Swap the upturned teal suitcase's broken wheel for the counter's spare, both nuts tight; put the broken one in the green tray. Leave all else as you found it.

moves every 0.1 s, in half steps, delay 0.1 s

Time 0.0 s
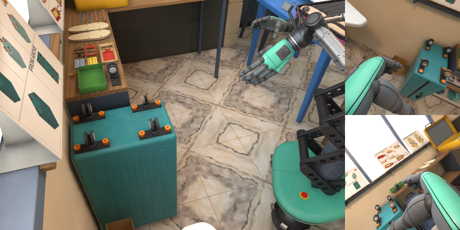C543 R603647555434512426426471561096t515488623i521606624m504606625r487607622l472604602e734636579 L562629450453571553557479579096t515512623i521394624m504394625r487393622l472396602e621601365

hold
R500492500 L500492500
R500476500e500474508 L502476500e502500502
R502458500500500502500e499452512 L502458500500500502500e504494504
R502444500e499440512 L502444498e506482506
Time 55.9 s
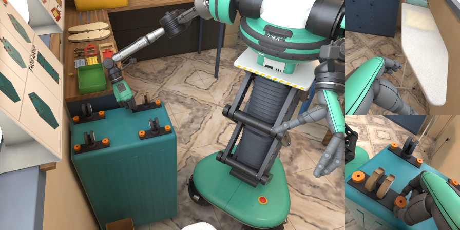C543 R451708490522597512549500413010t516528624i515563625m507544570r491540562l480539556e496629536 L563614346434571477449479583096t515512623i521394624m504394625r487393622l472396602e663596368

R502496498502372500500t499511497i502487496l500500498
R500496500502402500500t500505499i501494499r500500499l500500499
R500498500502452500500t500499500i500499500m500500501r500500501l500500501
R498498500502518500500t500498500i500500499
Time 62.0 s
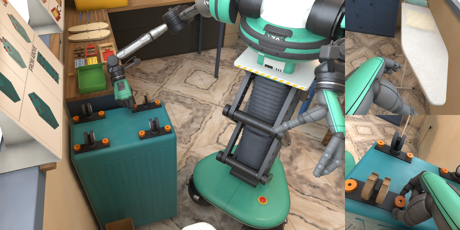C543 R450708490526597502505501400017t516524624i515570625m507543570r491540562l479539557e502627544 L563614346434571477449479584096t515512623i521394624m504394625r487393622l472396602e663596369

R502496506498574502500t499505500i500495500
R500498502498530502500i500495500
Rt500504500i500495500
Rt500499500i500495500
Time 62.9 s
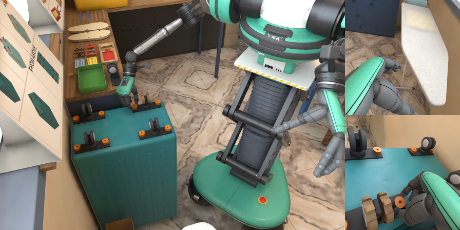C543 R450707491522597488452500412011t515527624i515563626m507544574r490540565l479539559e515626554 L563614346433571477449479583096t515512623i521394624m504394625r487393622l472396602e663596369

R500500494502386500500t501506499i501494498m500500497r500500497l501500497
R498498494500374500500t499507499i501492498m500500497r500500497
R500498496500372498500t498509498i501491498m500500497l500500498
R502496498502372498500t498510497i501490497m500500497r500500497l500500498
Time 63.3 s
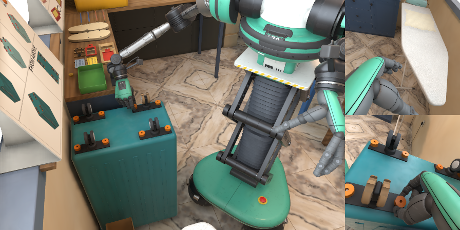C543 R450708490525597505517500401010t517528624i515563625m507544570r490540561l479539556e500627541 L563614346434571477449479583096t515512623i521394624m504394625r487393622l472396602e663596369

R504496500502372500500t499511497i502489497m500500497l500501498
R504498500502374500500t499512497i502487496l500500498
R502496500502404500500t500505499i501494499m500500499l501500500
R500496500502452500500t501499500i500499500m500500502r500500501l500499501
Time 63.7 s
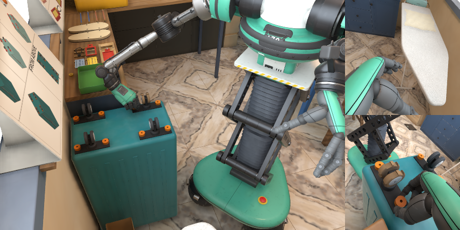C543 R450708491512597521587500451009t515530624i515564625m507544566r491540559l479540553e488627522 L563614345434571477449479583096t515512623i521394624m504394625r487393622l472396602e663596369

R498498500502516500500t501498500i500501500
R496500502502576500500t501498500i500501499l500500501
R496500504500614500500t500498500i500501499
R496500504498626500500t500496500i500503500
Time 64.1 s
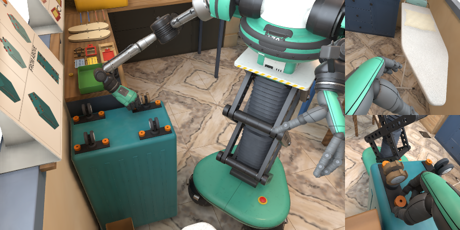C543 R450707490513597522586500449012t516527624i515566626m507544568r491540560l479539554e488627522 L563614345433571477449479583096t515512623i521394624m504394625r487393622l472396602e663596369

R496500504498628500500t500497500i500503500e561488610
R498500504498630502500m500500501r500500501l500500501
R500498504498630502500t500499500m500500502r500500503l500500502
R502498506498628502500t499501500m499499506r500500504l500500505
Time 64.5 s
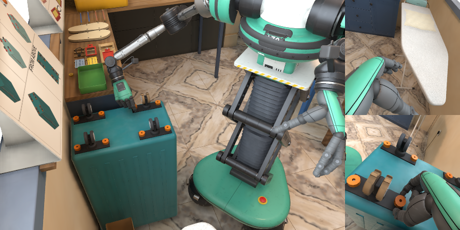C543 R450708491525597505516501401017t516524624i515569625m507544568r491540560l479539554e499626542 L563614346433571477449479584096t515512623i521394624m504394625r487393622l472396602e663596369

R500496504496598502500t499505500i500495500r499500505
R500496502496550502500i500495500
Rt500504500i500495500
R500502498500500500500t500499500i500495500
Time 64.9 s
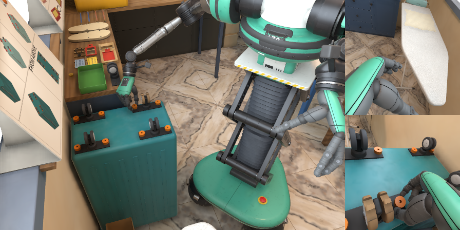C543 R450707491522597488452500412012t515527624i515567625m506543574r490540565l479539559e514625555 L563614346433571477449479583096t515512623i521394624m504394625r487393622l472396602e663596369

Ri500495500
R500500500500498500500i500495500
R500500500500468500500t501506499i501496499
R500502498502420500500t501512497i501492497m500500498r500501498l500500498
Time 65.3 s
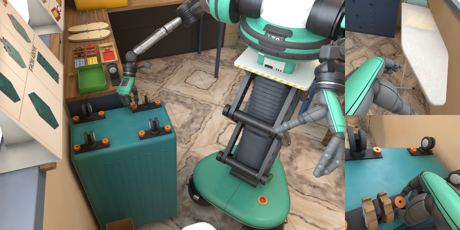C543 R450707491522597488452500412012t515526624i515563626m506543574r490540566l479539559e514625555 L563614346434571477449479583096t515512623i521394624m504394625r487393622l472396602e663596369

R500500494502386498500t501516496i502486495m500500497r500500497l501500497
R500498496502376498500t500514496i502486495
R500496496500374500500m500500497r500500497l501501497
R502496498500372500500m500500497r500500497
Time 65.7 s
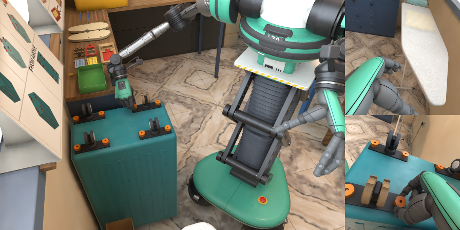C543 R450708490525597505517500402009t516529624i515563625m506543572r490540563l479539557e499626542 L563614346434571477449479583096t515512623i521394624m504394625r487393622l472396602e663596369

R502496498502372500500m500500497l500500498
R504498498504374500500t500512497r500500498l500500498
R502496500504404500500t500506499i501493498r500500499l500500499
R500496500502452500500t501500500i500499500m500500502r500500501l500500501
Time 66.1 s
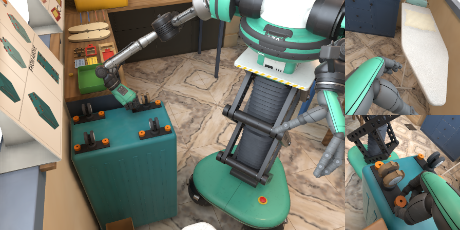C543 R450708490512597521587500451009t515530624i515563625m506543568r490540560l479540554e488627522 L563614345434571477449479583096t515512623i521394624m504394625r487393622l472396602e663596369

R498498502500518500500t500499500i500501500m500500502
R498500502500578500500t500497500
R496500504500614500500t500497500i500501500
R496500504500626500500t500496500i500502500e542492594
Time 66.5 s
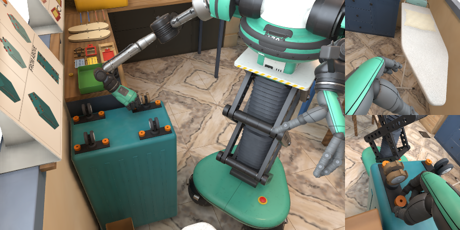C543 R450707491513597522586500449011t515528624i515566626m506543570r490540561l478540555e488627522 L563614345433571477449479584096t515512623i521394624m504394625r487393622l472396602e663596369

R496500504498626500500
R498500502498624500500t500499500i500502499
R500500504498624502500m500500501r500500502l501500501
R500500504498628502500m500500502l500500502
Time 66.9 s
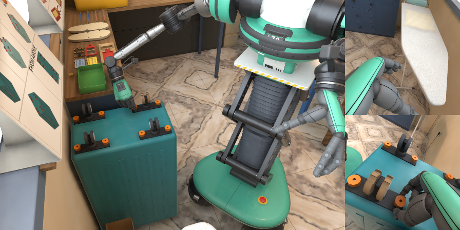C543 R450708491525597505518500402016t515525624i515568625m506543570r490540561l478540555e498625541 L563614346433571477449479584096t515512623i521394624m504394625r487393622l472396602e663596369

R500498506498602502500t500504500i500497500m500500504r500501505l501499504
R500496504498556502500
Rt500504500
R500500498498502500500t500504500i500496500
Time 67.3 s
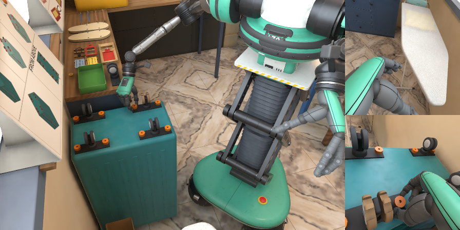C543 R450707491522597489453501412013t515527624i515567625m506543574r490540566l479539559e513624555 L563614346433571477449479583096t515512623i521394624m504394625r487393622l472396602e663596369

Rt500499500
Ri500496500
Rt500503500i500499500
R500500500500492500500t501509498i501495498m500500498r500500498l500500499
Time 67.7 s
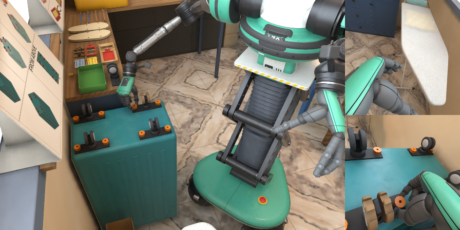C543 R450707491522597488452500412012t515526624i515564625m506543574r490541566l479539560e514624555 L563614346434571477449479584096t515512623i521394624m504394625r487393622l472396602e663596369

R500500498502452500500t501512497i501492497m500500497r500500497l500500497
R500502494502406500500t501508498i501494498m500500497l501500497
R498500494502380500500i501493499m500500497r500500497
R498498496500376498500t500510498i501491498m500500497r500500497l501501497
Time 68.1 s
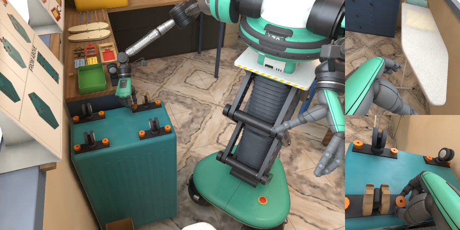C543 R450708491525597498492500400009t516529624i515563625m506543571r490540564l479539557e507625550 L563614346433571477449479584096t515512623i521394624m504394625r487393622l472396602e663596369

R502498498502376498500t499512497i501490497m500500497
R504498498502376500500t499512497i502488497m500500497r500500497
R504498498502372500500t498514496i502487496m500500497r500500497l500500498
R504498498502376498500t499511497i502489497r500500498
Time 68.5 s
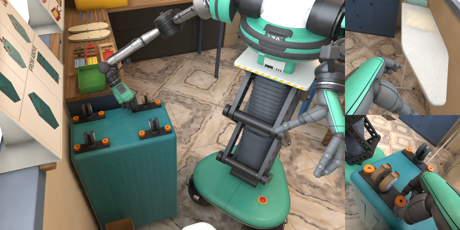C543 R450708491517597517571500429009t516530624i515564625m507544568r490540560l479540554e491626530 L563614345434571477449479583096t515512623i521394624m504394625r487393622l472396602e663596369

R502498500502416498500t500504499i500496499m500500501r500500501l500500499
R500498500502470500500t501499500i500500499l500500501
R498500502502538500500t501498500i500501500
R498500502500590500500t501497500i500501500
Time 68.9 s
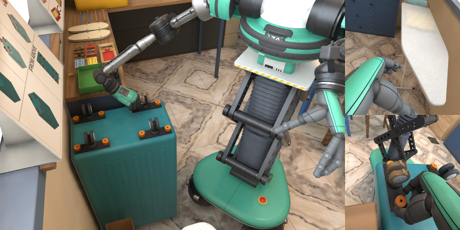C543 R450707490508597524594500467010t516529624i515566625m507543568r490540560l479540554e487627519 L563614345434571477449479583096t515512623i521394624m504394625r487393622l472396602e663596369

R496500504500618500500t501497500i500502500e529492581
R496500504500624502500t500497500i500502500
R496498504498624502500t500498500i500502500
R498498504498622502500m500500502r500500501l501500501
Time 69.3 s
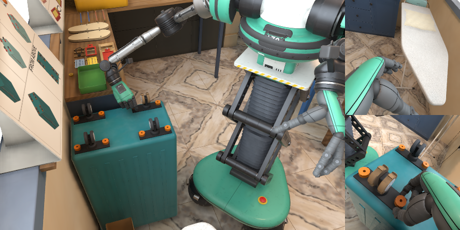C543 R450708491523597512543501410015t516525624i515568625m507544568r490540561l479540554e492626532 L563614346434571477449479584096t515512623i521394624m504394625r487393622l472396602e663596369

R500500504498624500500t499499500r500500502l500500503
R502500506498626500500t499501500i500499500m500500506r500500505l500499505
R500498506496592502500t499504500i500495500
R500496502496544502500
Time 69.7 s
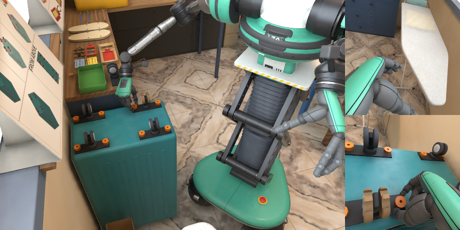C543 R450708491524597491461501408016t516525624i515569625m507543572r490540564l479539558e507623552 L563614346433571477449479584096t515512623i521394624m504394625r487393622l472396602e663596369

Rt499504500i500495500
Rt500499500i500495500
Ri500495500
R502500500500498500500t501505499i501496499
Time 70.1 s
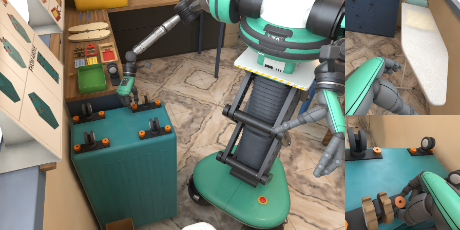C543 R450707491523597487452500412012t515526625i515563626m507543574r490540566l479539559e512622556 L563614346434571477449479584096t515512623i521394624m504394625r487393622l472396602e663596369

R502502500502464500500t501512497i501492497m500500497r500500498l500501498
R500502498502416500500r500500497l501500497
R498500496502386500500t500506499i501494498m500500497l501500497
R500498496500378500500m500500497r500500497l501500498
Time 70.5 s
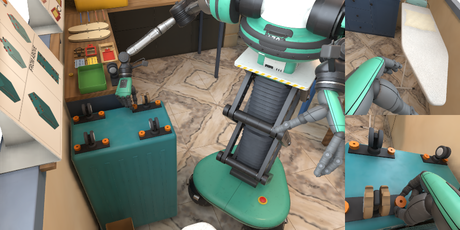C543 R450707491525597497487500401010t516529624i515563625m507544572r490540564l479539557e507624551 L563614346433571477449479583096t515512623i521394624m504394625r487393622l472396602e663596369

R500498498502378500500t499507499i501492498m500500497r500500497l500500498
R502498498502380498500t500509498i501491498m500500497l500500498
R504498498502378498500t500511497i502488496m500500497r500500497l500500498
R504500498502376500500t500512497i502486496m500500497l500501498
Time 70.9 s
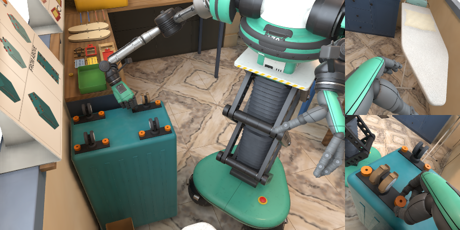C543 R450707491519597516565500424009t515529624i515564625m507544568r491540560l479539555e491626531 L563614345434571477449479583096t515512623i521394624m504394625r487393622l472396602e663596369

R502500498502400500500t500506499i501493498m500500499r500500499l500500499
R500498500502446500500t501500500i500501500m500500502r500500501l500500501
R500500502502510500500t501498500i500501500m500500502
R498502502502572500500t500498500i500501500
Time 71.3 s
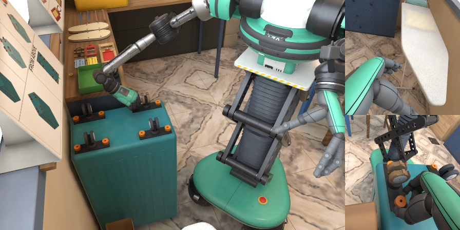C543 R450707490508597524595500470010t515529624i515566626m507544568r491540560l479539554e486626519 L563614345434571477449479583096t515512623i521394624m504394625r487393622l472396602e663596369

R496502504500612500500t500497500i500501500r500500501
R496500504500624502500t500497500i500502500e536486597
R496500504498622502500t500497500i500503500
R498498502498618500500i500503500
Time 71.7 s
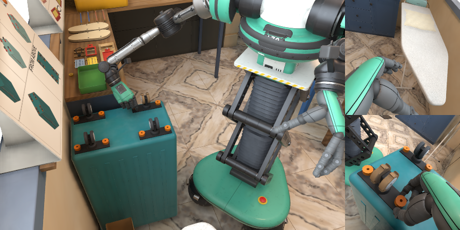C543 R450708491522597514551501414015t515526624i515567626m507544568r491540561l479539554e491626530 L563614346434571477449479584096t515512623i521394624m504394625r487393622l472396602e663596369

R500500504498620500500m500500502r500500501l500500501
R500500504498624502500m500499503r500500502l500500502
R502498506498612502500t500504500i500495500m499500506r499500505l500500505
R500496504498568502500t500505500i500494500m499500504
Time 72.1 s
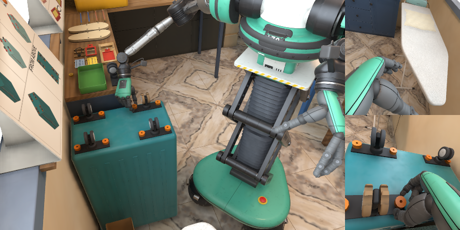C543 R450708491525597493470501404017t515524624i515570626m507543571r491540562l479539556e504622550 L563614346433571477449479584096t515512623i521394624m504394625r487393622l472396602e663596369

R500498500498526502500i500494500
Rt500501500i500496499
Rt500504499i501494498
Rt500510497i501490497m500500497r500500497l501500498
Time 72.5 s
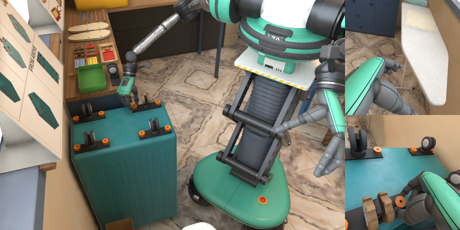C543 R450707491522597488452500412012t515527625i515565626m506543574r490540566l478539560e511620556 L563614346434571477449479583096t515512623i521394624m504394625r487393622l472396602e663596369

Rt501516496i502487496
R500498500500498500500m500500497l501500497
R500498498500466500500i502487496m500500497r500500497l501500497
R500500496500418500500m500500497
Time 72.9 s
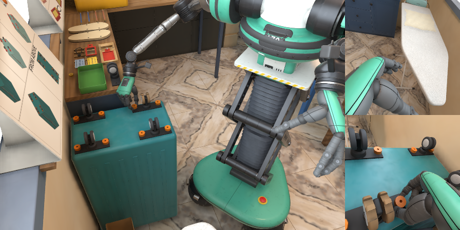C543 R450707491522597489454500411010t516529624i515564625m506544571r490540563l479539557e511621556 L563614346433571477449479584096t515512623i521394624m504394625r487393622l472396602e663596369

R498498494500388498500m500500497r500500497l500500498
R498496496502382498500m500500497r500501497l500500498
R500496496502382500500
R504496498502380500500t495513496m500500497r500501497l500501498
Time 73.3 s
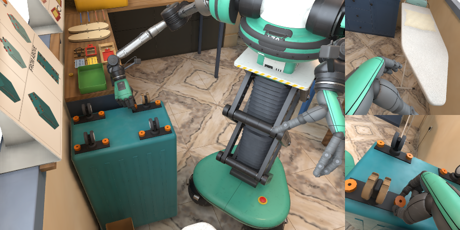C543 R450708490524597507526500404009t520530624i515563625m506544567r490540559l479540554e498624543 L563614346434571477449480583096t515512623i521394624m504394625r487393622l472396602e663596369

R506494500502378498500
R502494498502374500500t491511496i502486496m500500497r500501498l500501498
R498494496502394500500
R494492492500440500500t491509497i502486496m500501498r500501499l500501499
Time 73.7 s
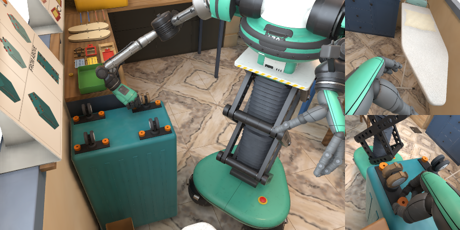C543 R451707492511597523590500456004t521534623i515561625m506544564r490541557l478541552e488626524 L563614346433571477449480584096t515512623i521394624m504394625r487393622l472396602e663596368

hold
hold
Rt496509497r500501499
R500500498500500500500
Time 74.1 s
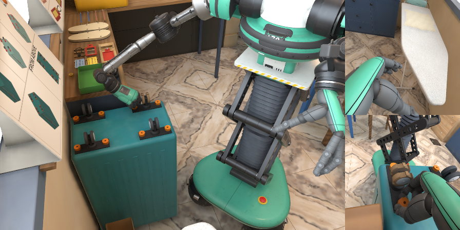C543 R451707492508597525596499472004t516533623i516561625m506545562r490542556l478541551e486626520 L563614346433571477449480584096t515512623i521394624m504394625r487393622l472396602e663596369

hold
hold
hold
R500500500500500500500
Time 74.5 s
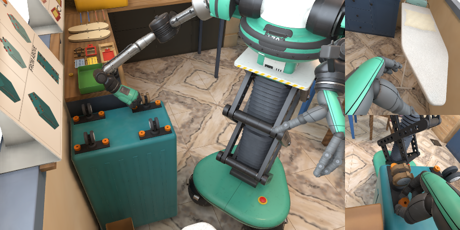C543 R451707493508596525596499472003t515534623i516560625m506545562r490543556l478541551e486626520 L563614346434571477449479583096t515512623i521394624m504394625r487393622l472396602e663596369

hold
Rt500511497i502488496
Rt501510497i501492497
hold
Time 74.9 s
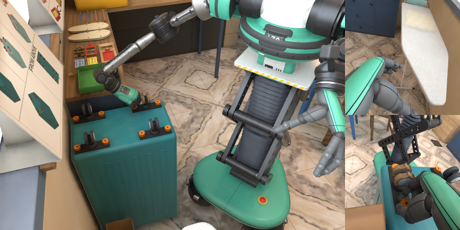C543 R451707494509596526596499473000t514535623i517556624m506545562r490543556l478541551e486626520 L563614346434571477449479583096t515512623i521394624m504394625r487393622l472396602e663596369

R500500500500500500500t501510497i501491497
hold
hold
Rt501507498i501493498
